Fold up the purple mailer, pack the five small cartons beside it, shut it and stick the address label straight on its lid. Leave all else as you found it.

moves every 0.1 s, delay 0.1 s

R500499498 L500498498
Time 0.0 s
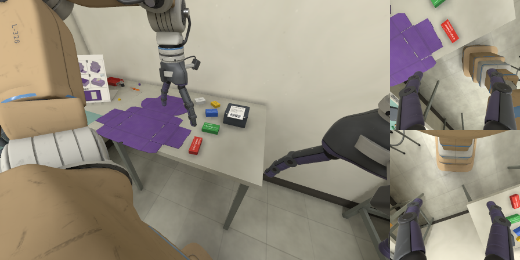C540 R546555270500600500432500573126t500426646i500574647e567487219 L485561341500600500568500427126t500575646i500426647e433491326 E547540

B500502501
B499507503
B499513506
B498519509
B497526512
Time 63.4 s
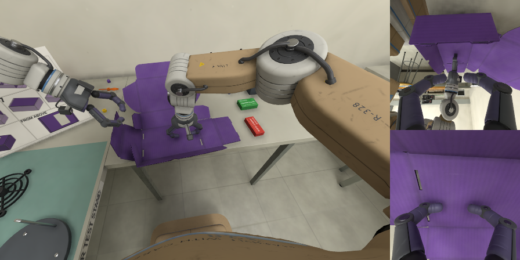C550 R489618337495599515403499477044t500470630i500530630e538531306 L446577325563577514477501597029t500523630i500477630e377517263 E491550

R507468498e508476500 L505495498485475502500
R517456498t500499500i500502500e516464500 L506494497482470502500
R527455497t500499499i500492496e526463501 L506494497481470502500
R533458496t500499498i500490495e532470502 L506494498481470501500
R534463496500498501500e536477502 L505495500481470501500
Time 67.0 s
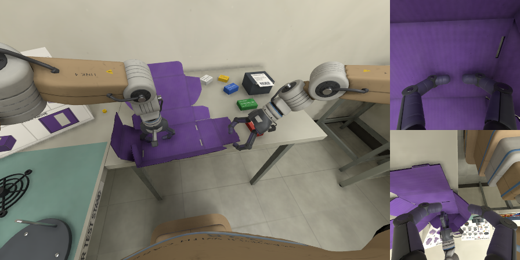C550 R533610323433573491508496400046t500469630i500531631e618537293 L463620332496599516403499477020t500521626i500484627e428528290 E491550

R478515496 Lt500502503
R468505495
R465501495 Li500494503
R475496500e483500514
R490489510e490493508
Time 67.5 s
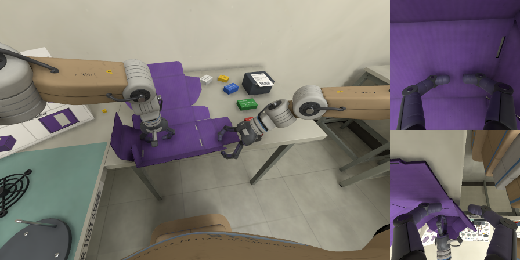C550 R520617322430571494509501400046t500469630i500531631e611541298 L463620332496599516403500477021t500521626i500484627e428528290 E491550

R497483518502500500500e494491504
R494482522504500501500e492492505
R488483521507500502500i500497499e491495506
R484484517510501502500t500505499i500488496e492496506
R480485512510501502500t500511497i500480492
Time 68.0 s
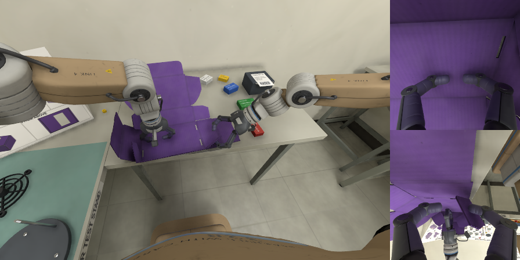C550 R517610331429570498509506401047t500469630i500532631e608538301 L463619332496599516403500477022t500521626i500483627e428528290 E491550

R476489506509500502500t500519492i500471486
R475494501502500501500i500480491
R475499496492500498500t500509497i500489498
R476503491482500496500t500502502i500500505
R478506487477501494500t500492506i500518512
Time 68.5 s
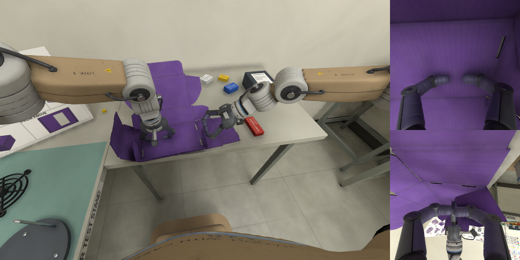C550 R503606334429570500509509401000t500488624i500504621e597537307 L463619332496599516403500477022t500521626i500483627e428528290 E491550

R481507481474501494500t500495505i500515510
R484507477474500494500t500496504i500514508
R495503484482500496500t500502501i500499501
R512496501496500499500t500504499i500492497
R526491513505500501500t500506497i500487494
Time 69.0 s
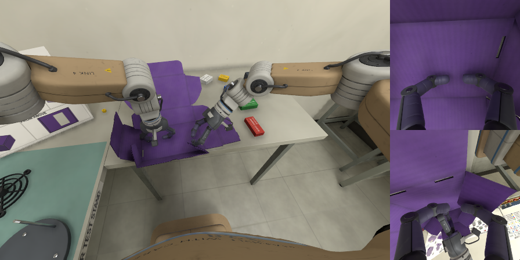C550 R498609325435571473507469405016t500484630i500516631e587538310 L464619332496599516403500477022t500521626i500483627e428528290 E491550

R530490517508500501500t500505498
R530491516506500501500t500501499i500497498
R530494514t500492502i500509502e513490494
R531496513501499500500t500483504i500521504e509490495
R530496512t500482503i500523504e508495497
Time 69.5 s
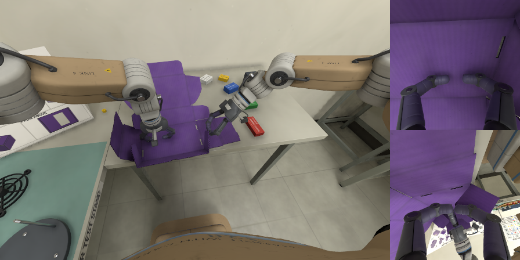C550 R512605333433572479507478403005t500487628i500508627e596534307 L463619332496599516403500477022t500521626i500483627e428528290 E491550

R524497508i500516502
R511497504
R502498500
hold
Rt500500499
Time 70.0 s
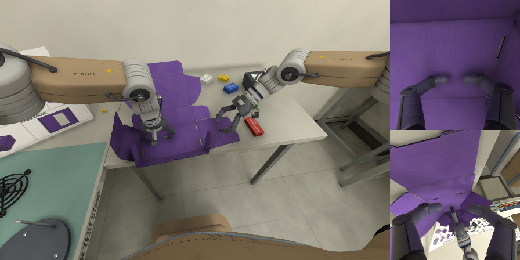C550 R522604337434572479508479403046t500468631i500530631e599533306 L463619332496599516403500477022t500521626i500483627e428528290 E491550

R499499499
hold
R498500499
hold
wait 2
R502499520504503499500
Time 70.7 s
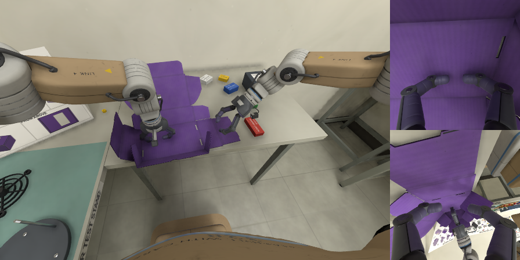C550 R521605337434572479508479403046t500469630i500531631e598533306 L463619332496599516403500477022t500521626i500483627e428528290 E491550

R503500541508506499500
R500506547509506498500
R496514545510506498500
R491522543510507498500
R487526537510507498500
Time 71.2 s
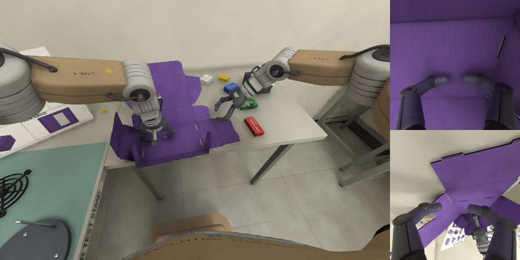C550 R521611361434575497497493400046t500468630i500531631e586537310 L464619332496599516403500477022t500521626i500483627e428528290 E491550

R479519517
R472509498503502500500
R468503489
R471500487501500500500
R488493481500495501500
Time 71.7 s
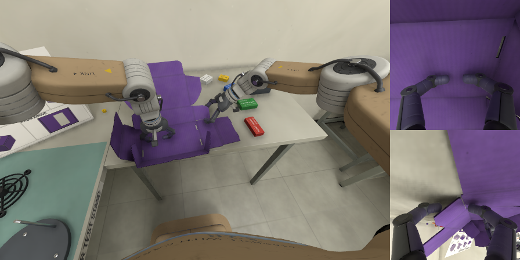C550 R507617363435576503494499400046t500468630i500531631e578542311 L464619332496599516403500477022t500521626i500483627e428528290 E491550

R507487474499489502500
R513482473497485502500
R508480475494484501500t500499501i500499500
R500481477490484501500t500503500i500494498
R494483479488484502500t500509498i500487495
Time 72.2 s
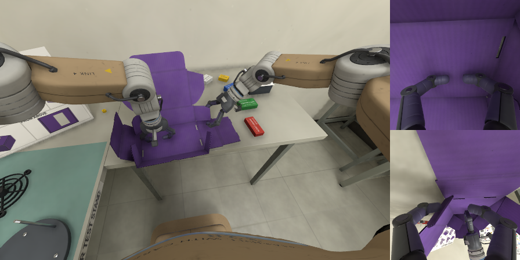C550 R510609350435573481519491402046t500467631i500529630e580536311 L464619332496599516403500477022t500521626i500482627e428528290 E491550

R487486483489485502500t500516494i500479490
R483490485493487502500t500518492i500477489
R479496488503492503500t500513495i500483494
R477502492513496504500t500507499i500493501
R476505497521499505500t500501503i500502506
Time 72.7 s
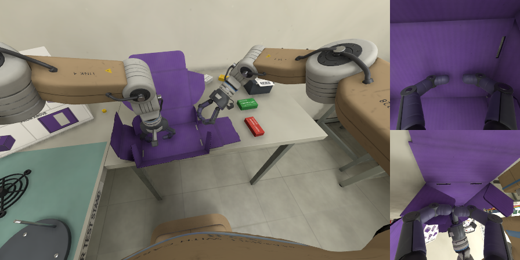C550 R501606343436570467537491408000t500488624i500504621e570536312 L464619332496599516403500477022t500521626i500482627e428528290 E491550

R476506503525500506500t500495506i500513510
R475507509527500506500t500493506
R480507512524501506500t500496505i500506505
R500499507t500499503
R522492500500501500500t500501502
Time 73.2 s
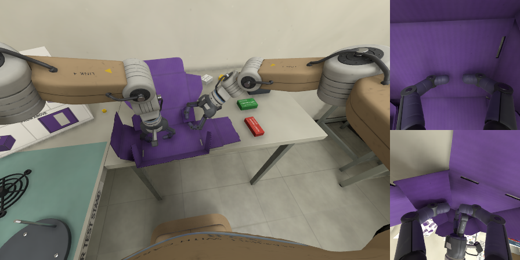C550 R492609348430571495536530412015t500483632i500514631e579537312 L464619332496599516403500477022t500521626i500482627e428528290 E491550

R533488497493500498500
R533489496492500498500t500502500
R521492497495500499500t500502498
hold
hold
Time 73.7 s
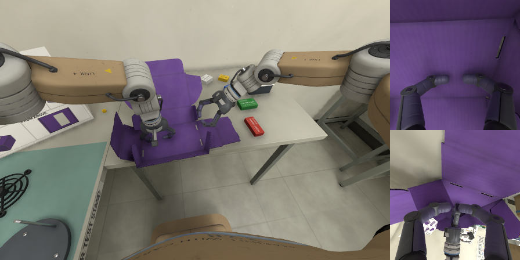C550 R504605347431572489537522409012t500485631i500514631e586534310 L464619332496599516403500477022t500521626i500482627e428528290 E491550

hold
R514499499t500491500i500509500e507496498
R529499499
R536498498
R533498498499502499500
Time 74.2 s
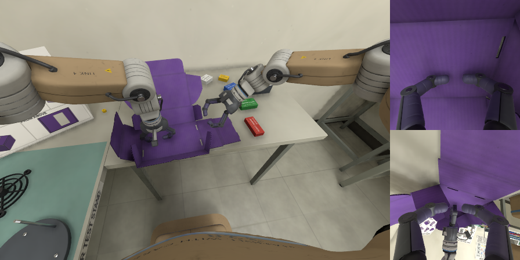C550 R514605347431572489536521409028t500477631i500522631e593532308 L464619332496599516403500477022t500521626i500482627e428528290 E491550

R523498497494511496500
R513497496489521493500
R509496496487526491500
R508497496486527490500
R508497496486527490500
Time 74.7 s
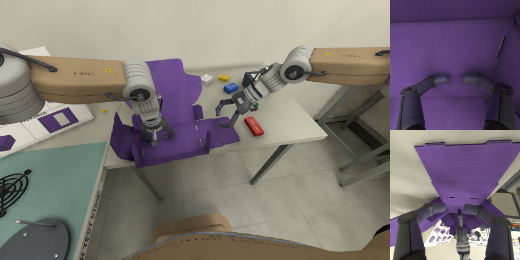C550 R523604346439579499502501400030t500477631i500523631e601530304 L463619332496599516403500477022t500521626i500482627e428528290 E491550

R507497497487527491500
R508497498487528490500e495490501
R508498499486527490500
R508498500486527491500
R508499501487526491500
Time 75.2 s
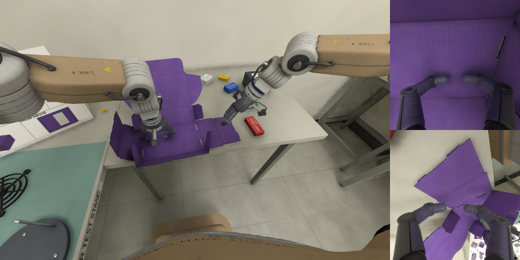C550 R528603345455589506451481415030t500477631i500523631e599525304 L464618332496599516403500477022t500521626i500482627e428527290 E491550

R509499501487527490500
R508499501486527490500
R509500501486527490500
R510502502487527490500
R510505502488525490500
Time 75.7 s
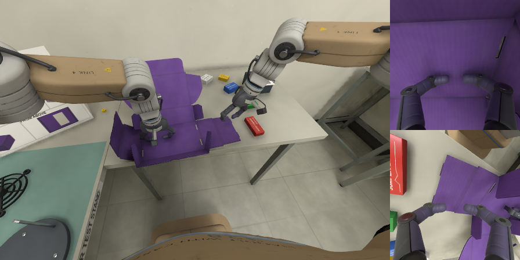C550 R534604347473596500414476456030t500477631i500523631e590523308 L464618332496599516403500477022t500521626i500482627e428527290 E491550

R510510502490523490500
R509520501495513491500
R507528500499504493500
R504525500501500496500e492511504
R501517499501500498500
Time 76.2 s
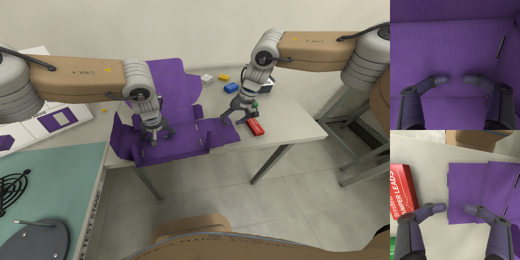C550 R539615347486599496404486477030t500477631i500523631e582528310 L464619332496599516403500477022t500521626i500482627e428527290 E491550

R499508499
R499503499
R499499499
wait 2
R495499498 L500507498
R491499497t500499500
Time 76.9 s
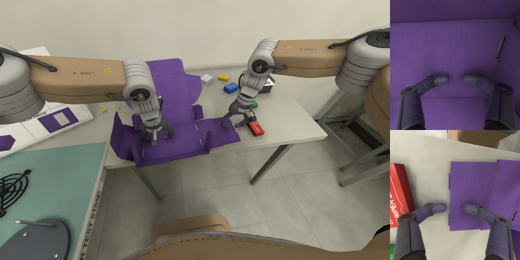C550 R539618348487599497403486478029t500477630i500523631e581530311 L464619332496599516403500477022t500521626i500482627e428528290 E491550

R489499496
R489499497
R491495497500500503500
R493490497499499507500t500504499
R493484497498499512500t500507498 L501507498
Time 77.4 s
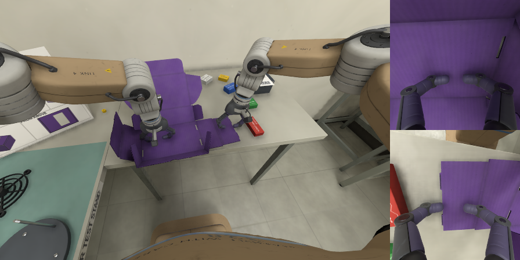C550 R535617347485599497404484478036t500470632i500523631e581529311 L463619332496599516403500477022t500521626i500482627e428528290 E491550

R492479497497500516500t500509497
R489478496496500518500t500512496
R486478496496499519500t500515495
R483479495495499520500t500516495
R484482495495499519500t500510498
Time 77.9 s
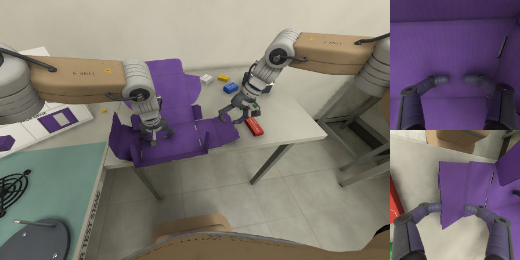C550 R530606346457590491413456479029t500478629i500523631e592531308 L463619332496599516403500477023t500522626i500482627e427528290 E491550

R487484496496500519500t500498501
R488487496496500518500t500494502
R490501496
R490513496
R485512495501500499500
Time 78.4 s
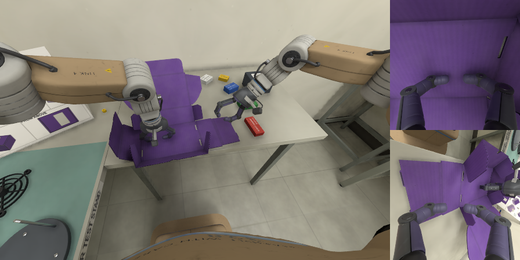C550 R523603344436575485427434483029t500477630i500523631e597537307 L463619332496599516403500477023t500522626i500482627e428528290 E491550

R481503494501500497500
R479494492501500495500
R478487492502500492500e482485507
R475483492503500490500e475479506
R473482492503501489500
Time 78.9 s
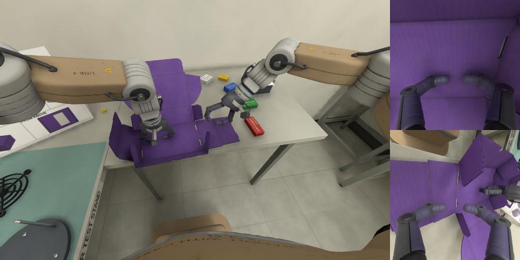C550 R513601341443581487421442481030t500477630i500523631e589532309 L463618332496599516403500477023t500522626i500482627e428527290 E491550

R471482491503500489500
R472485490502500491500
R473484492501500495500
R476485493
R478487494500500501500
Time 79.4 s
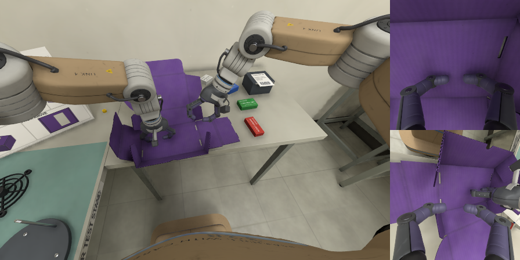C550 R499594337456589490413454479030t500477630i500523631e573525311 L464619332496599516403500477023t500522626i500482627e429528290 E491550

R481490494499500504500
R482496495499500506500
R485500495500498507500
R496490496505490506500
R510478497512481505500
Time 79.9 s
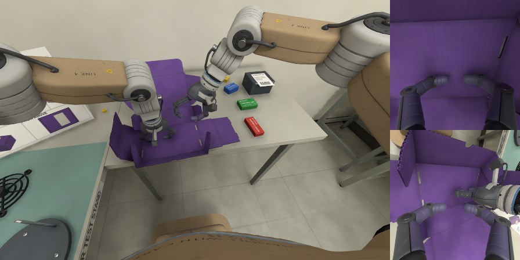C550 R490591334449585488418448477030t500477630i500523631e572526311 L464619332496599516403500477023t500522626i500482627e429528290 E491550

R520473497516475505500
R524476498516474505500
R526481500515475504500e523483492
R529485501515475504500
R532490502516475504500
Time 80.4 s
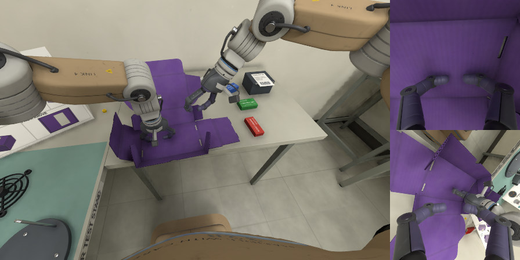C550 R501579334446584489444455431030t500477630i500523631e585517307 L464619332496599516403500477023t500522626i500482627e428528290 E491550

R533496502516475504500
R535502503516475504500
R535506504515475504500
R535507505515475504500
R536507506516475504500
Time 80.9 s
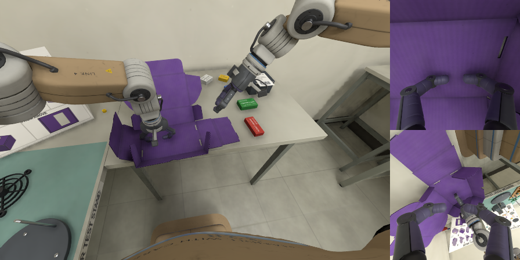C550 R520580336445582488486477404030t500477630i500523631e598516302 L463619332496599516403500477023t500522626i500482627e428528290 E491550

R535508506516475504500
R532507506515476504500
R521504503510485502500
hold
R500499499
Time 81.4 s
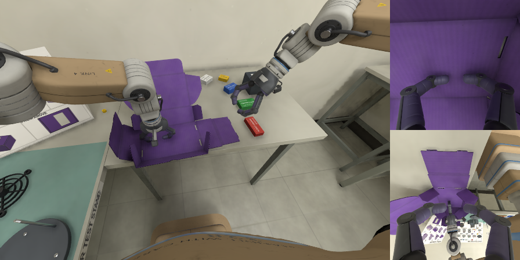C550 R535583339444582487523500403030t500477630i500523631e604516299 L463619332496599516403500477023t500522626i500482627e428528290 E491550

hold
hold
R494504505496513498500
R489510512491526495500
R488512514489531494500e490507508
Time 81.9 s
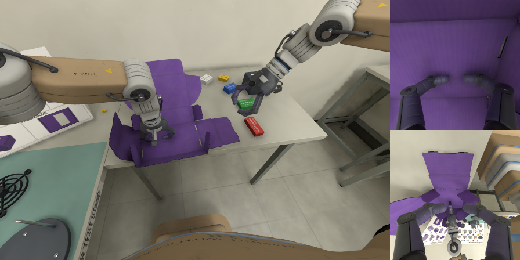C550 R534584340444582489515498401030t500477630i500523631e604517300 L463619332496599516403500477023t500522626i500482627e428528290 E491550

R487512515489532494500e489505508
R487511516490531495500
R488512517490531495500
R489513518490532494500
R489513518490531494500
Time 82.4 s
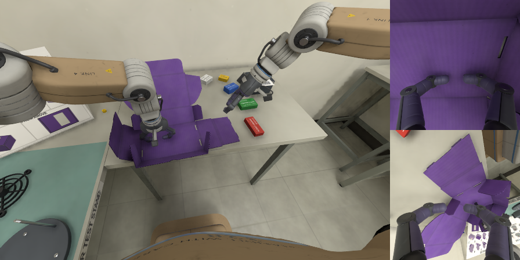C550 R527592351452588504452477415030t500477630i500523631e594521306 L463619332496599516403500477023t500522626i500482627e428528290 E491550

R489512518490531495500
R490513519490532495500
R491514518490531494500
R491517516490529494500
R493527511494520496500
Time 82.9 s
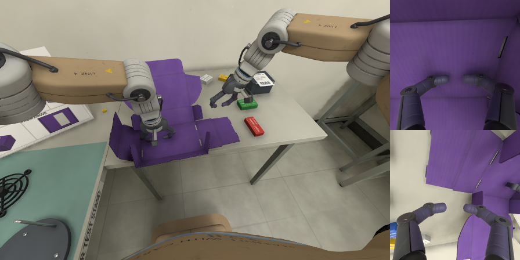C550 R523600361466593509412472461030t500477630i500523631e576526311 L464619332496599516403500477023t500522626i500482627e428528290 E491550

R495536507
R498534503501502500500
R499528499
R502514491501502500500
R505503483500504500500
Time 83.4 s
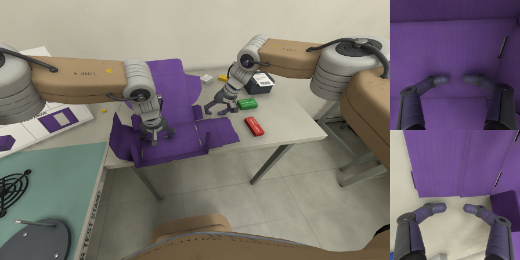C550 R521617364469595510407473474030t500477630i500523631e573535312 L464619332496599516403500477023t500522626i500482627e428528290 E491550

R507499482500505500500
R507500484500506500500e518498498
R505500485500506500500
R504500485499506500500
R504500486499505500500 L499507500
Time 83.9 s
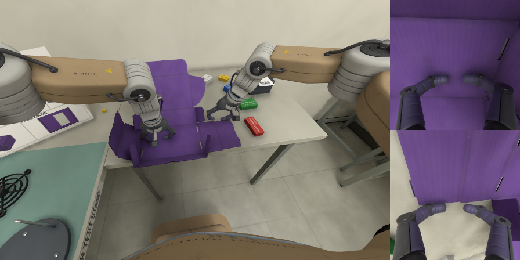C550 R524617356471595514405473483030t500476630i500523631e584534311 L464619332496599516403500477024t500522626i500481627e428528290 E491550

R504497487499504501500
R506485485498502504500
R510473480497500508500t500501500
R516477469497498509500
R519488460497498509500
